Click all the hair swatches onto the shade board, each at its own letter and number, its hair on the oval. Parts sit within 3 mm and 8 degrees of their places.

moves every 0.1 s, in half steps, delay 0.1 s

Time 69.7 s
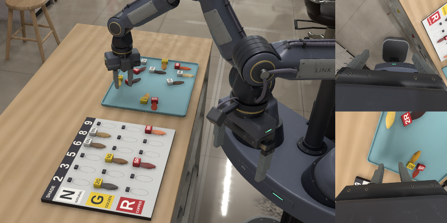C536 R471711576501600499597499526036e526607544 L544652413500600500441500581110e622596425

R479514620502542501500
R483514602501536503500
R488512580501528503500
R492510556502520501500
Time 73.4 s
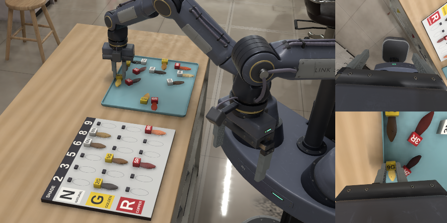C536 R466720602500600500600500493023e512622553 L544652413500600500441500581110e622596425

R506460477500486500500
R509462454500474500500
R511466430498462499500
R513470405498448499500
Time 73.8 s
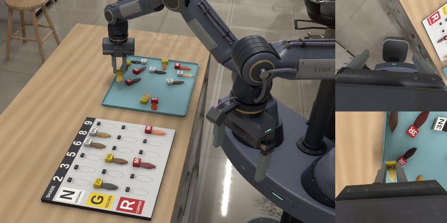C536 R467713593500600500599500511023e519614549 L544652413500600500441500581110e622596425

R517474386500438500500
R520480376500432500500
R520486372500428500500
R519494374500430500500
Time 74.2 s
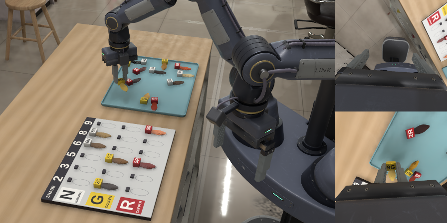C536 R471709568500600501583500556023e530605544 L545652413500600500441500581110e622596425

R518498369498430499500
R519502374498432499500
R518508382500434500500
R517516398500442500500
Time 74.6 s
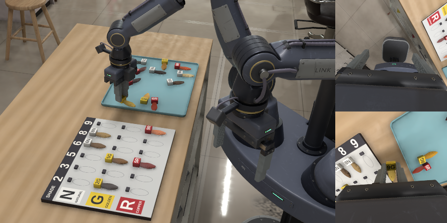C536 R474709541500600501544500590023e535601541 L544652413500600500441500581110e622596425

R513522416498454499500
R509524442498468499500
R505524466500482500500
R504520487500492500500
